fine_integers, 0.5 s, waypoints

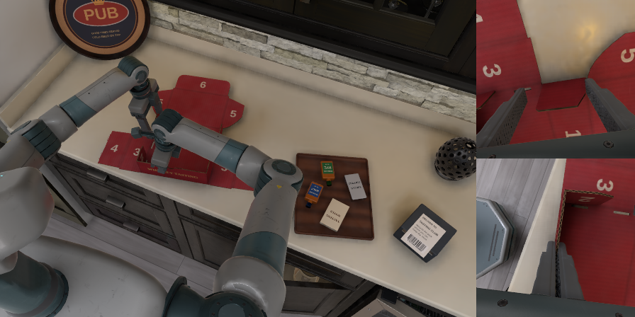R 554 132 57, -2 24 -97, 100 7 0, 2. L 720 225 44, 0 -7 -100, 100 1 0, 90. Base. Camera 14 -276 1151, 50 14 -85, 26 -96 -1
55387,13167,5712,-20166,-21590,-2458,243,72034,22508,4424,21724,22053,-788,8963,0,0,0

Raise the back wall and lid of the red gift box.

55352,13203,4518,-20176,-21523,-2453,0,69788,22465,6962,21714,22049,-788,8965,4,0,-1
